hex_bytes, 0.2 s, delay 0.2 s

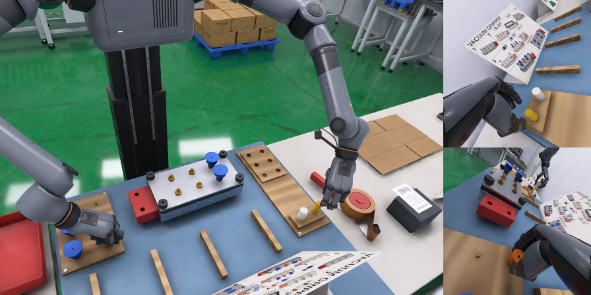R -251 776 437, 0 100 0, 99 0 12, 18, tips 17 31 123, 25 65 125, 6 65 124, -13 40 66. L 386 713 572, 0 100 1, 22 -1 97, 30, tips 17 -24 124, 26 -70 125, 6 -70 124, -13 -40 67. Base. Camera 821, 6 68 73, 100 -9 0

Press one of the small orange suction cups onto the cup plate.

80D8116C4800800800FAB8008008008008008008008008008008007F0800800800800800800B09800800800800800800800800800800800800800800800
